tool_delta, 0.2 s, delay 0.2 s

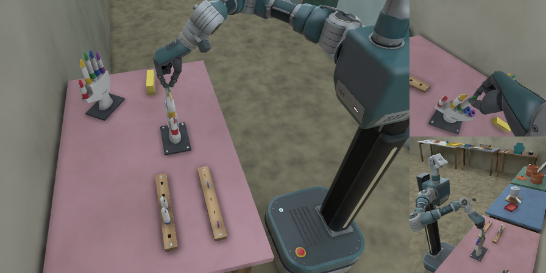R -133 595 754, -12 99 -8, -98 -13 -14, 0, tips 15 36 125, 16 54 126, 7 45 63, -10 43 56, -22 41 51. Base. Camera 856, -3 74 67, 100 4 0

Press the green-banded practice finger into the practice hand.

R501502491500500500508t500494499i499507500m500499504r500499504l501498505 B500500500
